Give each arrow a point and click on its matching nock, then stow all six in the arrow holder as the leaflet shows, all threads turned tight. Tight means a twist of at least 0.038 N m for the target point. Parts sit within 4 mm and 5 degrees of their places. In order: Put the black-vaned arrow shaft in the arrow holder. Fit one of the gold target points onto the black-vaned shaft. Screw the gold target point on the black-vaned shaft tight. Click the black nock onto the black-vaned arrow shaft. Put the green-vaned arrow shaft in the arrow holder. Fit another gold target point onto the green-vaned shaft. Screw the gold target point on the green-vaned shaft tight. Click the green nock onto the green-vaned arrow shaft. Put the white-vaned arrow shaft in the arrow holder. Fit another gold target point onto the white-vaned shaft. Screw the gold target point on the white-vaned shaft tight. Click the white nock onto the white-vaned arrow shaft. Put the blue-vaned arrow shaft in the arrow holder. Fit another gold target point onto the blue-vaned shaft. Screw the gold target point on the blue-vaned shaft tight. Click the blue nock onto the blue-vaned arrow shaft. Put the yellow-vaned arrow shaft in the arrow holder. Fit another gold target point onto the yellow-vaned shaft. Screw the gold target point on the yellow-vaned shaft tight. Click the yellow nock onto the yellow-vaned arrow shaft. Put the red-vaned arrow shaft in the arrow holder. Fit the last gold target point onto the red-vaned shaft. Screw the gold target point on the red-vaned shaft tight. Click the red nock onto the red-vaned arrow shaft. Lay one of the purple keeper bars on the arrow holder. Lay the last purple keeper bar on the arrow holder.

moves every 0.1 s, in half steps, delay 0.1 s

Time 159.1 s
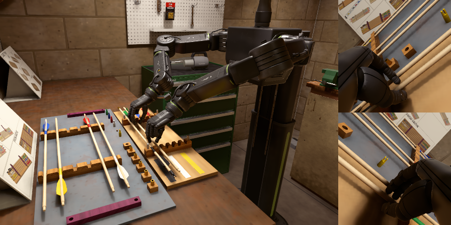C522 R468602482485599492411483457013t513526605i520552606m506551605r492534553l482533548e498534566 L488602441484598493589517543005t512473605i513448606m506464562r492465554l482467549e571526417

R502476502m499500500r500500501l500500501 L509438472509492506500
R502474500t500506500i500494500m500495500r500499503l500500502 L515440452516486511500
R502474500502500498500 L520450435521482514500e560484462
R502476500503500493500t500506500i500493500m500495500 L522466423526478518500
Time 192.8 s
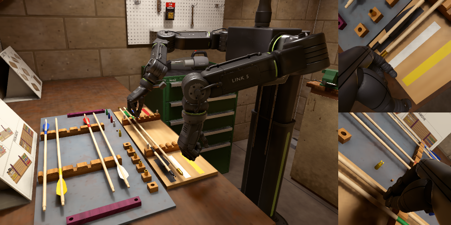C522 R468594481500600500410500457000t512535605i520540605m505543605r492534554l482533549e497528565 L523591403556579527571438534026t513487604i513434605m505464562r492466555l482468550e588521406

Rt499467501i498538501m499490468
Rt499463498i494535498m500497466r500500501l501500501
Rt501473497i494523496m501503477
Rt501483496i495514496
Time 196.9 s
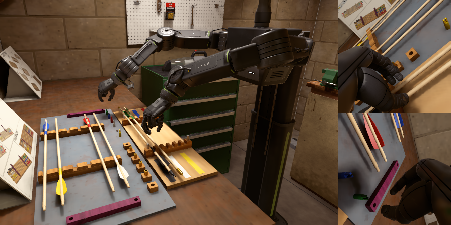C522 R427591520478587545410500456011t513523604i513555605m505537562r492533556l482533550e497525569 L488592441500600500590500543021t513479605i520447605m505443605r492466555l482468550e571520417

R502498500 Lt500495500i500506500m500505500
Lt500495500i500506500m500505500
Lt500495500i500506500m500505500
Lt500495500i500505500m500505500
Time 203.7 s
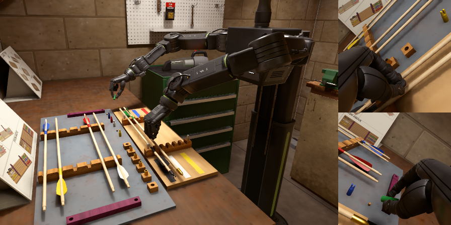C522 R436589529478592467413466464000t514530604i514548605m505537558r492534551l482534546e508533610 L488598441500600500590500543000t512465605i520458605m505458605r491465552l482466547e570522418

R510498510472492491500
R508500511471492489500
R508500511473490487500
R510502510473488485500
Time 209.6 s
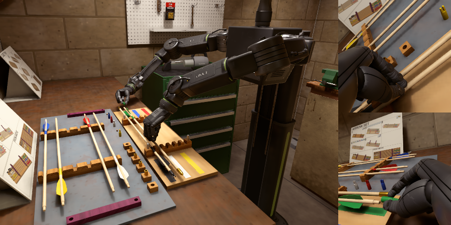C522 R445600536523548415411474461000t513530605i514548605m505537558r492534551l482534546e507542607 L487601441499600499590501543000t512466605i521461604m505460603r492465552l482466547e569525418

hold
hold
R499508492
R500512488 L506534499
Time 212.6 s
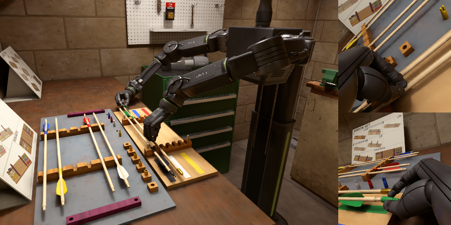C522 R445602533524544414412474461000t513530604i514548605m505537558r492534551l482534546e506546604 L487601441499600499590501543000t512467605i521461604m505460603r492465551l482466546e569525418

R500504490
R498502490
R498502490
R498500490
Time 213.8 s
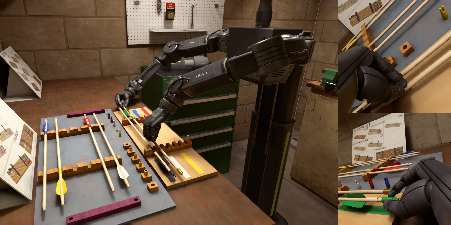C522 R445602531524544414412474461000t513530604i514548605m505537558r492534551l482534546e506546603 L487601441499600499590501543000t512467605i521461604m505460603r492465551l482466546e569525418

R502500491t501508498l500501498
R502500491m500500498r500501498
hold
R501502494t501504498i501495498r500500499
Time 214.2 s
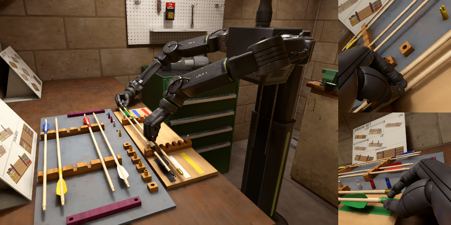C522 R445602530524544414412474461000t513532604i514548605m505537556r491535549l482535545e506546603 L487601441499600499590501543000t512467605i521461604m505460603r492465551l482466546e569525418

Rt500500499i500499500r500499500
R501502496t500498500i500502500m500500501r500499501
R501502496t499497500i499503500r500500501
Rt499497501i499503500
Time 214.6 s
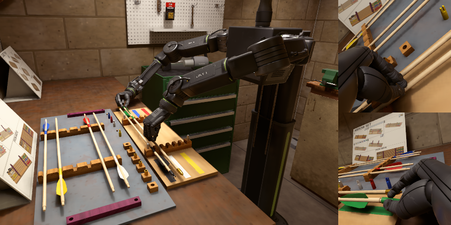C522 R445602530524544414411474462000t514531604i514548605m505537556r491535549l482535544e506546603 L487601441499600499590501543000t512467605i521461604m505460603r492465551l482466546e569525418

Rt500496500i500503500
Rt500498500i500503500
Ri500502500
Rt500499500m500500502r500499502l500498502
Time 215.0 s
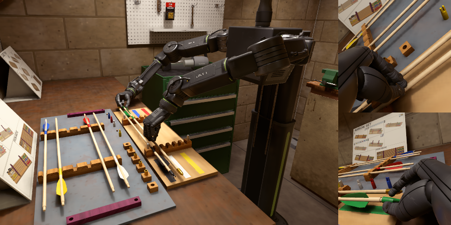C522 R446602530524544414412474461004t513528604i514552605m505537556r491535550l482535544e506546603 L487601441499600499590501543000t512467605i521461604m505460603r492465551l482466546e569525418

Ri499500500m500501503r500498503l500499503
Rm500501503l500500503
R499498496t499499501m500500502r500499503l500500502
R500496498m500500502
R497490505l500500501
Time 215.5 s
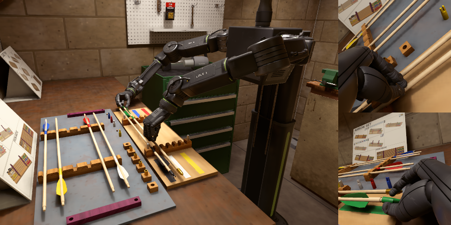C522 R446602530524544414412474461006t513527604i513552605m505538559r492533553l481534548e506546603 L487601441499600499590501543000t512467605i521461604m505460603r492465551l482466546e569525418

R492488512m500500502r500500501l501500501
R484492523r500501501
R479500530t500504500i500497500m500499502r500501501l501499502
R482510526t500506500i500495500
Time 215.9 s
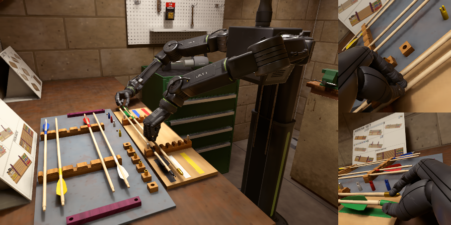C522 R445601532524544414412474461006t512526605i513552605m505537561r492533555l482533549e506545604 L487601441499600499590501543000t512467605i521461604m505460603r492465551l482466546e569525418

R491514516t500506500i500495500
R497512505t500506500i501494500
R498510498t500506500i501494500
R501506494t500503499
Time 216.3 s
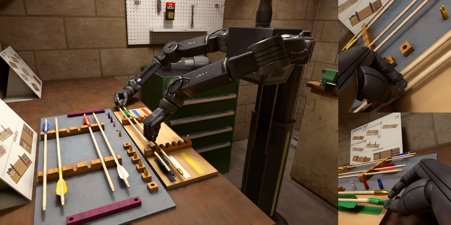C522 R443602536524544414412474461000t512533605i513547606m505536563r492534555l482533550e506546603 L487601441499600499590501543000t512467605i521461604m505460603r492465551l482466546e569525418

R502502489t501507498i501493498m500500499r500500499l500500499
R506500487t501509497i501491497m500500497r500500497l500500498
R505500485t501507498i501494498
R505500483m500500497l500500498
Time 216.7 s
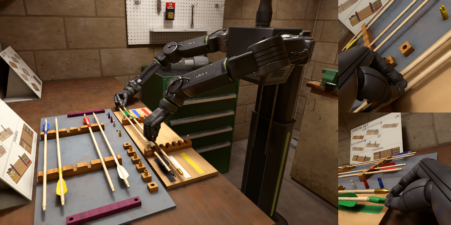C522 R443603535524544414412474461000t512535605i514544606m505536561r492534554l482533549e506547602 L487601441499600499590501543000t512467605i521461604m505460603r492465551l482466546e569525418

R505500483t501507498i501493498m500500498r500501498
R506498480t501509497i501491497m500500497l501501498
R506496480t501508497i501492497r500501498
R508496478t501507498i501494498l500501499
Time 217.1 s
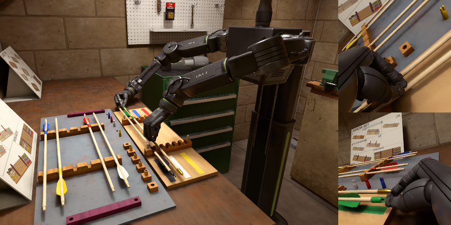C522 R444603534524544414411474462000t512536605i514544606m506537558r492534552l482533547e506546603 L487601441499600499590501543000t512467605i521461604m505460603r492465551l482466546e569525418

R510498476t502507498i501494498
Rt502503500i500499500m500500502r500499501l500500501
Rt502502500m500500503r500499503l500499502
Rt503505499i501497499m500500504
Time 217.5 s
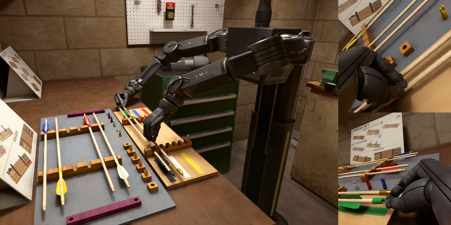C522 R444602533524545414411474462000t510534605i514542605m506536557r492535551l482534546e506546604 L487601441500600499590501543000t511467605i521461604m505460603r492465551l482466546e569525418

Rt503506498i501495498m500500502
Rt501512497i501491497m500500498r500501498l500501499
hold
R498504500t501511497l501501498
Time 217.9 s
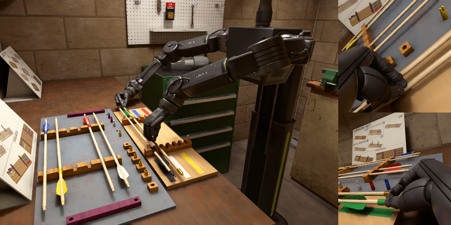C522 R445601531524544414412474462000t512536605i514542605m506536560r492534553l482533548e506546603 L487601441499600500590501543000t511467605i521461604m505459603r492465551l482466546e569525418

R494504509i502490496m500500497r500500498l501501498
R489504516t502512496r500500498
R486504521r500500498l500500498
R486504521m500501498r500501498
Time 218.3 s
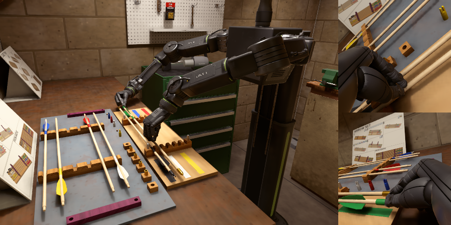C522 R445601532525544414412474461000t512536606i515541605m506537557r492535550l482534546e506546603 L487601441499600500590501543000t511467605i521461604m505459603r492465551l482466546e569525418

R490504514t501502499i499501500m500501500r499500500
R493492505502500500500t502500499i499501500m500500501r500500501l500500501 L508528499
R494472499504500501500t503496500i499504501m500499504r500499503l501499502 L508516499
R492452487509502502500t502492499i499508500m500500505r500499503l500499505 L508506499
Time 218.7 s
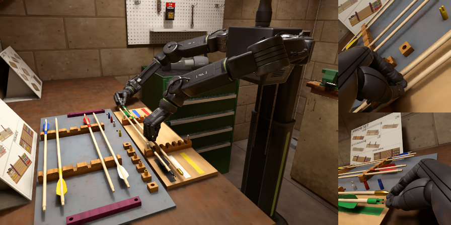C522 R443602536525544414412474461000t510535605i514543606m505537555r491535549l482534544e506546603 L487601441499600499590501543000t511467605i521461604m505460603r492465551l482466546e569525418

R493442473515504505500t502491500i499509500m500500505l500500503e497444519 L506492499
R497442462520506508500m500500504r500500502l500500503e497442515 L501480504500500500500t502493498i498503499m500500501
R498452460525508512500t500496500m500500502r500500502 L494468509t501500499i499496501m500495501r500500502l500500501
R498464458527510513500 L483458517499500504500t500508500i499488501m500490500l500500502
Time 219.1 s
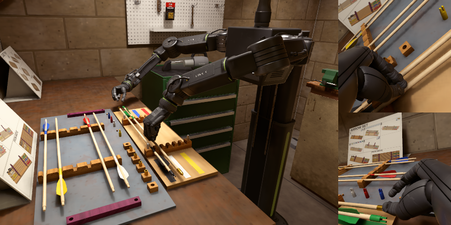C522 R440594532522551417411475461005t513526605i513552606m506537561r492534552l482534548e506538606 L487600441501600500590500543000t512465604i521461604m505459605r492465551l482466546e569525418

R498476458532512516500r500500502 L476458523t500510500i500488500m500489500l500500502
R498486456536514518500 L467464529499500504500i500489501m500492501r500500502
R498492458536514520500 L459474532497500505500i500494500l500500501e467492533
R498496460536514520500r500500501 L454484537497500507500e461498540
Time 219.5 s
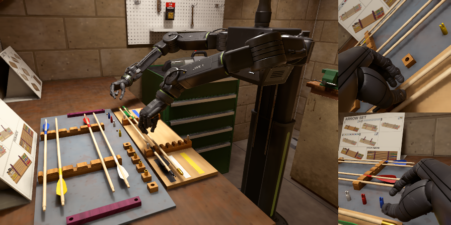C522 R439590526512566426411474463007t513525605i513553606m506537562r492534555l482533550e506532607 L483593444499600499590502543012t512473604i520449605m505448605r492465554l482466548e567522420

R499498464536512518500 L453494539498500509500r500501501e458504545
R499500464536510516500 L451500540498500509500
R499500464535510514500 L451504540496500509500l500501501
R499502462535508512500 L451504540496500509500
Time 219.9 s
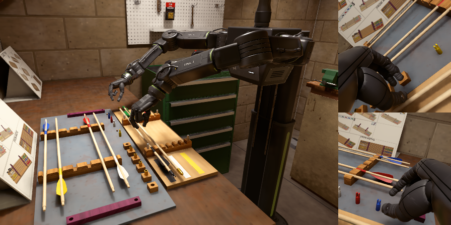C522 R438590520499581441411472464007t513525605i513553606m506537562r492534555l482533550e504529604 L474591451495600498590505543016t512475604i520447605m505447606r492466555l482466549e560522427

R499500462534508510500 L451506540496500509500
R499500462534506510500 L453508539496502509500
R497500464536506509500e481466430 L453506539496502509500
R497502464538504509500e482476428 L453506539498502509500
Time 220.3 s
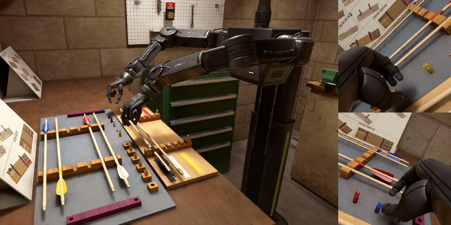C522 R437591515492589456411474463007t513525605i513553606m506537562r492534556l482533550e501524596 L466592457491600495590510543016t512475604i520447605m505447606r492466555l482467550e554525435

R497502464538504507500e484484428 L451506540498500511500
R499502462538504507500e489488429 L462506534498500509500
R499500462538504505500e491494429 L477502521
R500500467531502504500e492500436
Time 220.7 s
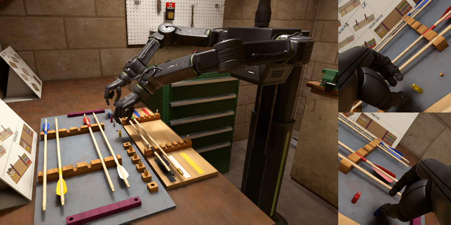C522 R436592509486597479411479460007t513525605i513553606m506537562r492534556l482533550e498520585 L457594464487599494589515542016t512475604i520447605m505447606r492466555l482467550e549529444

R502498479521502502500
L504500499
hold
R504498501500500502500
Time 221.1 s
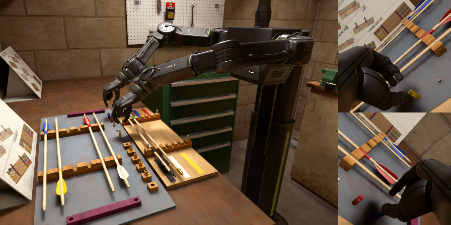C522 R435592505485599493411483458007t513525605i513553606m506537562r492534556l482533550e498520578 L455594465485599493589516542016t512475604i520447605m505447606r492466555l482467550e548529446

hold
hold
hold
hold
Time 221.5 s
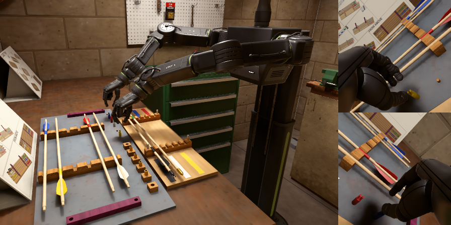C522 R435592505484598493411482458007t513525605i513553606m506537562r492534556l482533550e498520578 L455594465485599493589516542016t512475604i520447605m505447606r492466555l482467550e548529446

hold
R504500501 L504498499
R507500503
hold
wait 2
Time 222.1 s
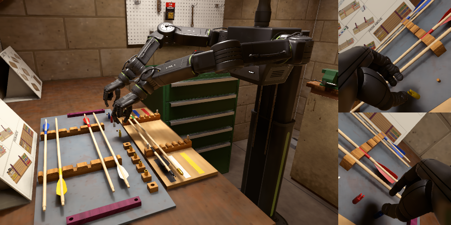C522 R436592506484598493411483458007t513525605i513553606m506537562r492534556l482533550e498520578 L455594465485599493589516542016t512475604i520447605m505447606r492466555l482467550e548529446

hold
B502506500
B507518500
B512533500
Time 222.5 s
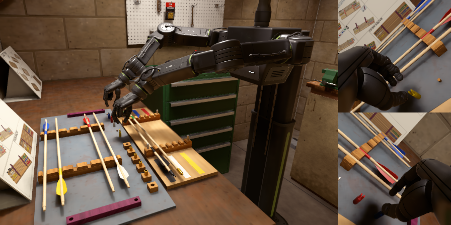C522 R436592505484598492411482458007t513525605i513553606m506537562r492534556l482533550e498520577 L455594464485599493589516542016t512475604i520447605m505447606r492466555l482467550e548529445

R504498487 B516545500
B519552500
L505498495 B520553500
B518548500
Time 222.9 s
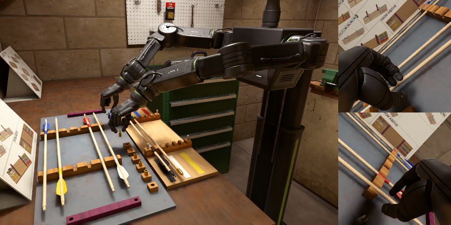C522 R438592482484598493411483458007t513525605i513553606m506537562r492534556l482533550e499520558 L457594442485599493589516542016t512475604i520447605m505447606r492466555l482467550e550530426

B514538500
B509525500
hold
hold
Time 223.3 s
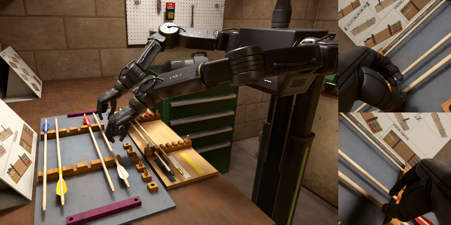C522 R439592467484598493411483458007t513525605i513553606m506537562r492534556l482533550e501520542 L459594427485599494589516542016t512475604i520447605m505447606r492466555l482467550e551529409

hold
hold
hold
hold
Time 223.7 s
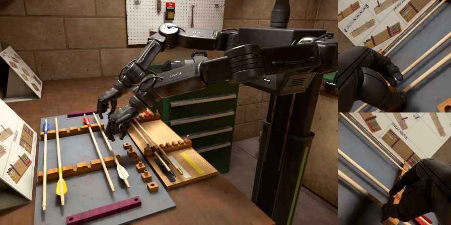C522 R439592469484598493411482458007t513525605i513553606m506537562r492534556l482533550e501520541 L459594429485599493589516542016t512475604i520447605m505447606r492466555l482467550e551529409

hold
hold
hold
hold
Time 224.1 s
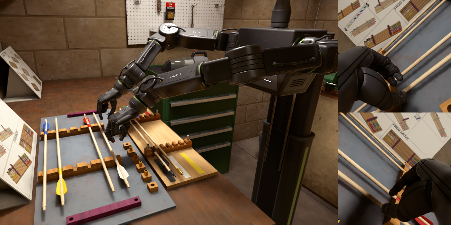C522 R439592468484598493411482458007t513525605i513553606m506537562r492534556l482533550e501520541 L459594428485599493589516542016t512475604i520447605m505447606r492466555l482467550e551529409

hold
hold
R492518487e496530480 L492514487
R482536479e496546466 L480528479498500502500
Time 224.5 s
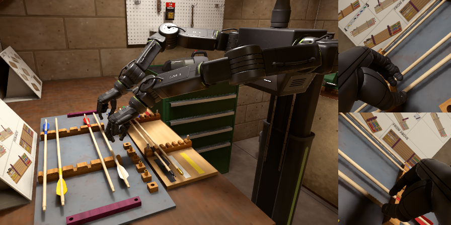C522 R439592468484598493411482458007t513525605i513553606m506537562r492534556l482533550e501520541 L459594428485599493589516542016t512475604i520447605m505447606r492466555l482467550e551529409

R479548475e494552458 L477538478
R482546481 L482538481
R492542487 L492536489
R499536496 L499532496
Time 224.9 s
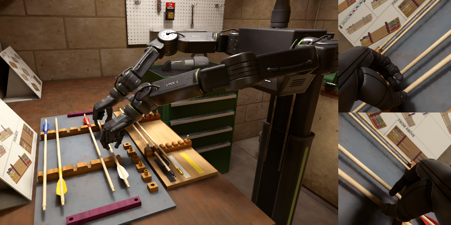C522 R435599465485599493411483458007t513525605i513553606m506537562r492534556l482533550e500527536 L455599425485599493589517542016t512475604i520447605m505447606r492466555l482467550e550534412

R504522499 L504520499
hold
hold
hold
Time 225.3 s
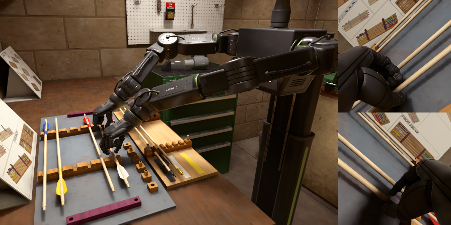C522 R435603465484598493411483458007t513525605i513553606m506537562r492534556l482533550e500530534 L454604424485598492589517542016t512475604i520447605m505447606r492466555l482467550e550538414

hold
R503500504 L503498504
R503500506 L501498506
R503500506 L501498508
hold
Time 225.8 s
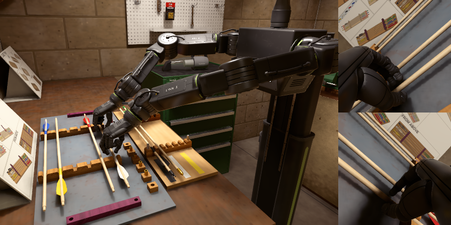C522 R435604465484598493411482458007t513525605i513553606m506537562r492534556l482533550e500530535 L454604425484598492589517542016t512475604i520447605m505447606r492466555l482467550e550538415

hold
R504498501
Rt500506500i501494500 Lt500496500i500504500m500506499
hold
Rt500506500i501493500 Lt500496500i500504500m500505500
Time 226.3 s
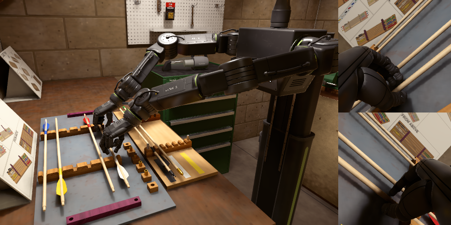C522 R435604466484598493411483458006t513526605i513552606m506537562r492534556l482533550e500530535 L454604425484598492589517542014t512474604i520447605m505448605r492466555l482467550e550538415

Rt500506500i500493500 Lt500496500i500504500m500504500
Rt500502499i500495499 Lt500496500i500504500m500504500
Rt500504498i500495498m500500499r500500499 Lt500501500i500504500m500500499
Ri501497498m500500498r500500498l500500499 Li500504500m500499500
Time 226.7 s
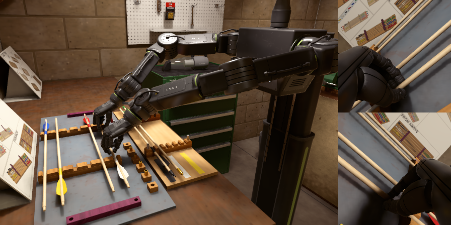C522 R435604466484598493411482458000t513530605i513547606m506537562r492534556l482533550e500530535 L454604425484598492589517542006t512471605i520452605m505453606r492466555l482467550e550538415

Rm500500498l500500498 L504500499t501495498i499501499m500502499r500500499l501500499
R504488499i500499499m500500498r500500498 L504488499i499500499r500500498
R504468499 L504468499l501499498
R511448502 L513446502t500496500r500500498
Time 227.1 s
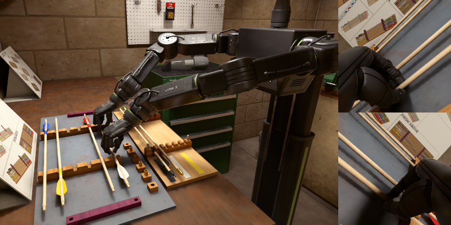C522 R435604466484598493411483458000t513529605i514545606m506537560r492534553l482533548e500530535 L454604425484598492589517542005t513471604i520453605m505453605r492466555l482467549e550538415

R524432510 L526434507
R546434520e505452548 L548432519r500499499l500500499
R571440533500498500500e508454566 L573440533500498500500
R596458545e513464579 L598456543
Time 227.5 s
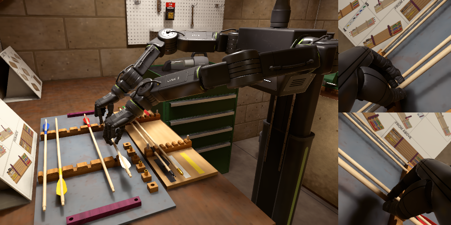C522 R438594467484598493411482458000t513528605i514545606m506537559r492534553l482533548e501524540 L457594426484598492589518542005t513471605i520453605m506453605r492466553l482467548e551531410

R614476552e519476588 L616474551
R621492557 L622492554
R623504556 L624506554
R616522553 L616524551
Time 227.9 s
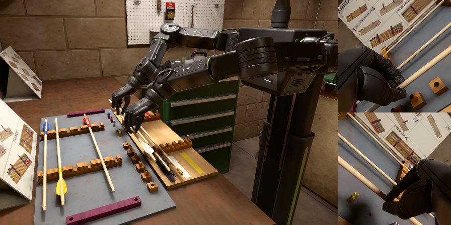C522 R454589475483598492411481457000t513528605i514545606m506537559r492534553l482533548e503519555 L474589435483598492589519543005t513471605i520453605m506453605r492465552l482467547e556524400

R602542546e515528548 L602544546502498498500e508520490
R578548534e510526531 L578550534e500524500
R546534520 L546536520
R522518508
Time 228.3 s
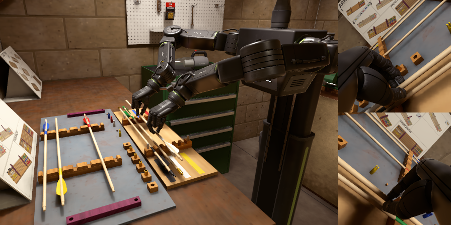C522 R471594483483598492411482457000t513528605i514545606m506537559r492534553l482533548e506523565 L491594443484598492588518543005t513471605i520453605m506453605r492465552l482467547e558526397

hold
hold
L504500499
R502500500500498500500 L504502499
